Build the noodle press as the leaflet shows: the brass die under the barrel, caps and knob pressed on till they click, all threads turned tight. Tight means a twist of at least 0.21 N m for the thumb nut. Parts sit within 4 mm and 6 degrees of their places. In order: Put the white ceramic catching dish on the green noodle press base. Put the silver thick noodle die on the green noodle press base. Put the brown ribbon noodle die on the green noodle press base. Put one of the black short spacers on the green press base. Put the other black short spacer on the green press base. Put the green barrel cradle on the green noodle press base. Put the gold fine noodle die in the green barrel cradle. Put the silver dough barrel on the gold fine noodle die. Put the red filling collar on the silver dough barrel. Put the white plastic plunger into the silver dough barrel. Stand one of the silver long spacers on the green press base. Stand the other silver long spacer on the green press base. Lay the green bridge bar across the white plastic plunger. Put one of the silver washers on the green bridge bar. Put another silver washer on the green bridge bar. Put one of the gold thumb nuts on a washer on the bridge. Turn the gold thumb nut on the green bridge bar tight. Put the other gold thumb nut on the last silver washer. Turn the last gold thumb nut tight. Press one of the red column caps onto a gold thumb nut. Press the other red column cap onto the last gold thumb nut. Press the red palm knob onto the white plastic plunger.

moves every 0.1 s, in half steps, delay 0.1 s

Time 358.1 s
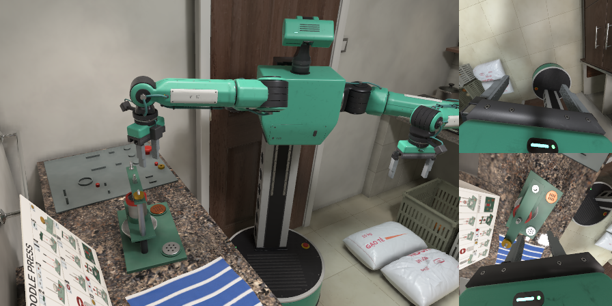C528 R443631484500600499547501588049e533582505 L659657512501600500400501494110e729620569

R510542604e520508502
R507546603e513510500
R505546601e506510498
R503548602e496510495
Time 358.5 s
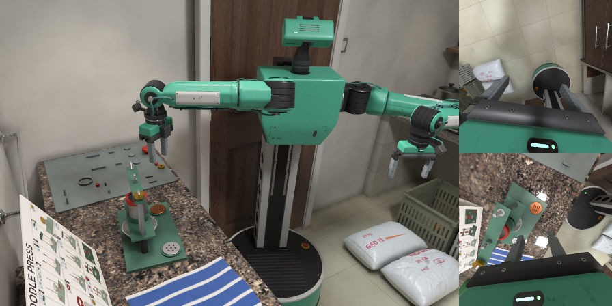C528 R446641506500600499547501588049e537583506 L659657512501600500400501494110e729620569

R500550601e487510492
R498554599e476512489
R495554598e465510488
R488554596503500501500e452512486
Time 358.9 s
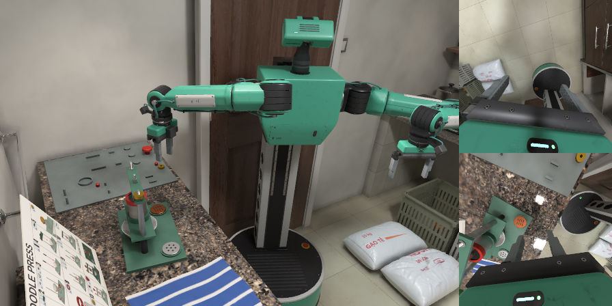C528 R446652527501600499547501588049e534585505 L659657512501600500400501494110e729620569

R484556595
R479556593
R476556591
R472556592502498499500
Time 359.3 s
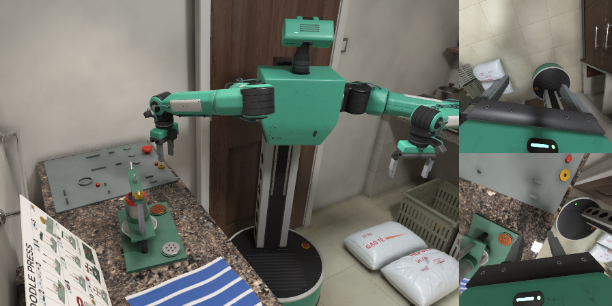C528 R443664547500600500547500588049e519587502 L659657512501600500400501494110e729620569

R470554591
R469554589
R469552587
R472548578e395526520
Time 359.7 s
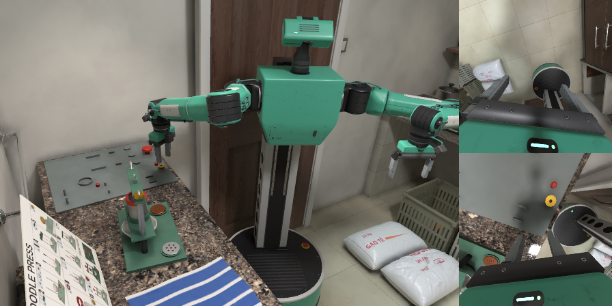C528 R436678569501600500546500589049e487595502 L659656512501600500400501494110e729620569

R475540567
R480530550
R486520536
R494510521
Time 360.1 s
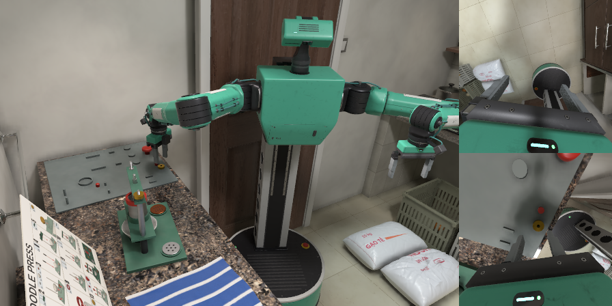C528 R431687582501600500546500589049e471599507 L659656512501600500400501494110e729620569

hold
hold
hold
hold
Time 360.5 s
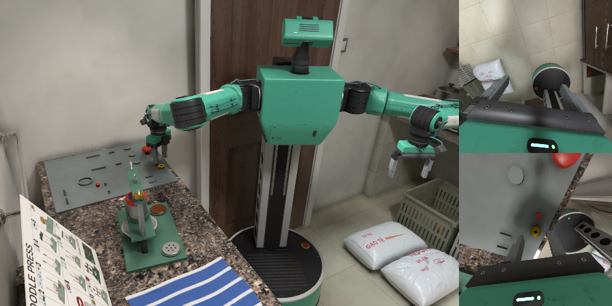C528 R430688583500600500546500589049e470600507 L659657512501600500400501494110e729620569

hold
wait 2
R502498499
hold
R501500502
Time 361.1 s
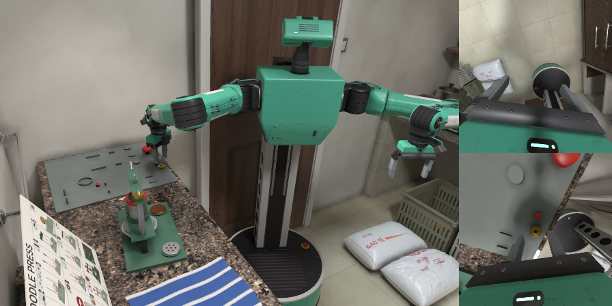C528 R430687583500600500546500589049e470600507 L659656512501600500400501494110e729620569

hold
R501506502
R503516501
R504528499
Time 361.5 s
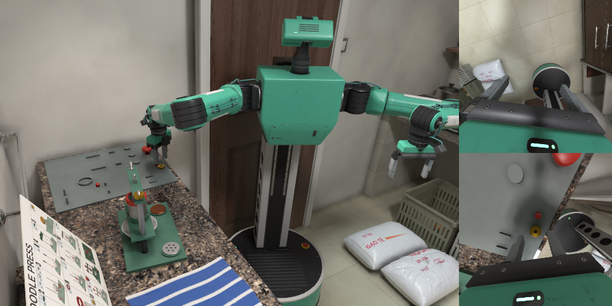C528 R431689583500600500546500589049e470600507 L659656512501600500400501494110e729620569

R504534499
R503534501
R501528502
R501516502
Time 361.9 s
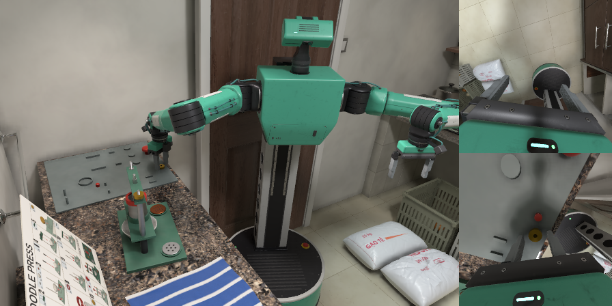C528 R431696582500600500546500589049e469603507 L659656512501600500400501494110e729620569

R501506502
hold
hold
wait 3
R497500503500500500460
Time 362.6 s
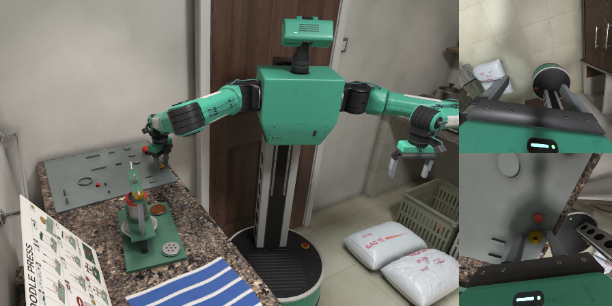C528 R431697582500600500546500589049e468605507 L659656512501600500400501494110e729620569

R497500503500500500460
R497498503500500500461
R499498503
hold
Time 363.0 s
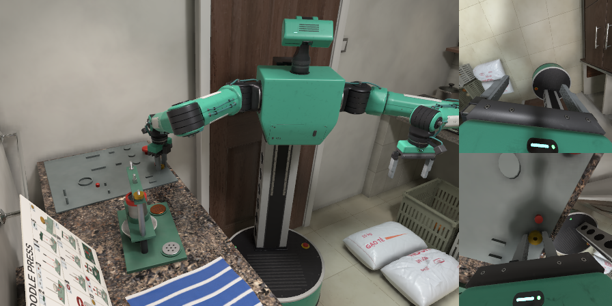C528 R431697582500600500546500589029e468605507 L659656512501600500400501494110e729620569

hold
R501480502
R499460498498498501500
R498448482498490501500
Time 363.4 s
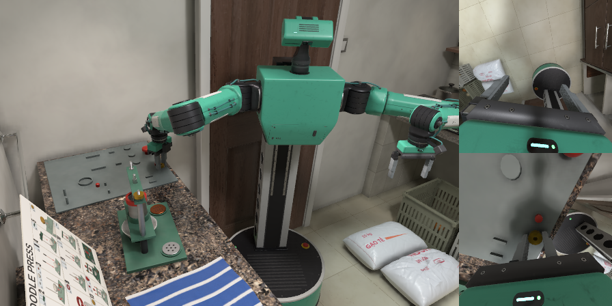C528 R431693582500600500546500589029e469603507 L659656512501600500400501494110e729620569

R497442463500482500500
R495438443500474500500
R493438431500468500500
R494438427499466498500
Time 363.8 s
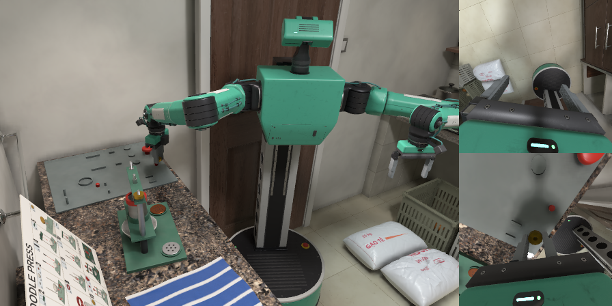C528 R430682572500600500532500595029e479597504 L659656512501600500400501494110e729620569

R493438425499466498500
R491438425500464500500
R491438425498464501500
R491438425498466501500
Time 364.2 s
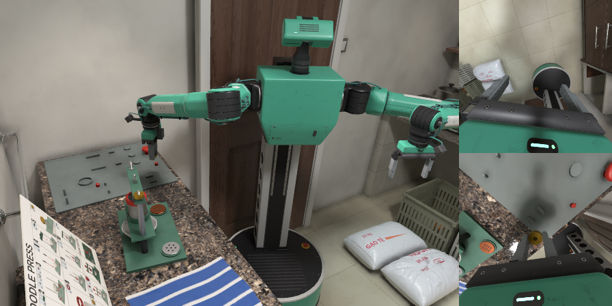C528 R429668556500600500505500600029e497590501 L659657512501600500400501494110e729620569

R491438425500466500500
R491438425500464500500
R491438423497464499500
R493438425497466499500
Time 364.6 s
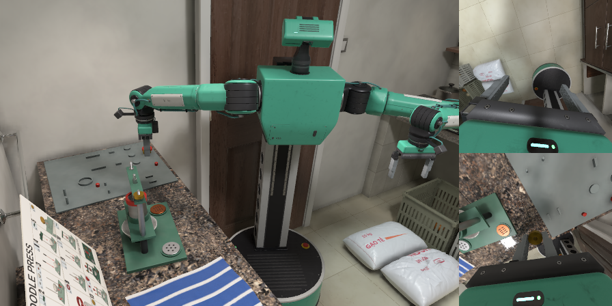C528 R427654539500600500478500598029e509584502 L659657512501600500400501494110e729620569

R493438425500466500500
R491438425500464500500
R491438425498464501500e517470514
R491440425497466499500e511470513
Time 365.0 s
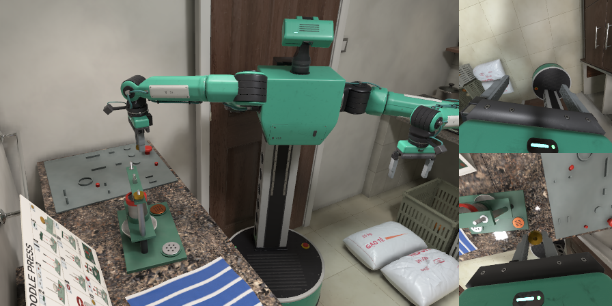C528 R426640522500600500453500588029e516579504 L659657512501600500400501494110e729620569

R491444425497466499500e505478511
R491452425500466500500e500484508
R492466427500466500500e497490505
R494492439498470501500e493502498
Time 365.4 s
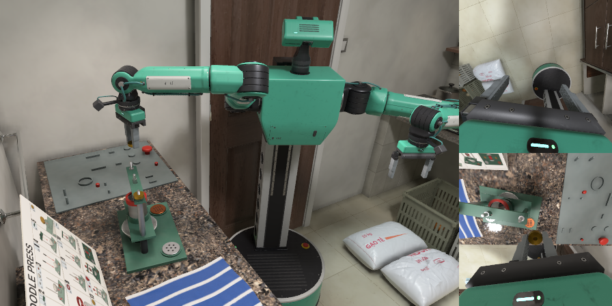C528 R424628503500600500430500571029e517572507 L659657512501600500400501494110e729620569

R494520456497478499500
R496532474498488501500
R497532490498496501500
R500518500
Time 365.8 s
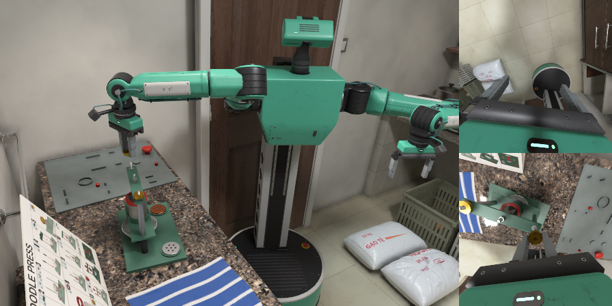C528 R424633496500600499422500563029e516575506 L659657512501600500400501494110e729620569

R499504504
hold
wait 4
R501500502
R503504503
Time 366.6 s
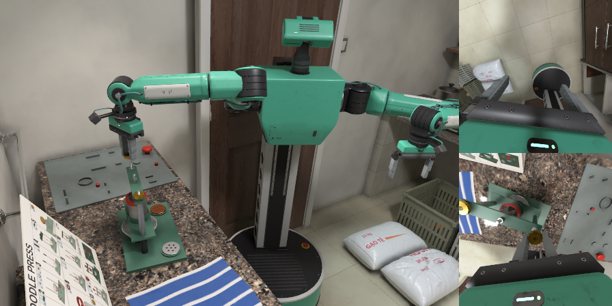C528 R424635496500600499422500563029e516576506 L659657512501600500400501494110e729620569

R505508503
R503508501
R501508502
R501508502
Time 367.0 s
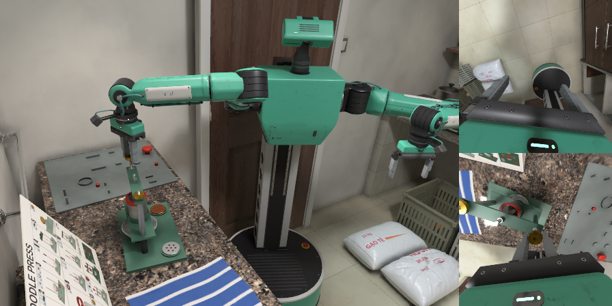C528 R425636496500600499422500563029e516576505 L659657512501600500400501494110e729620569

R501508502
R499508503
R499508503
R499510503
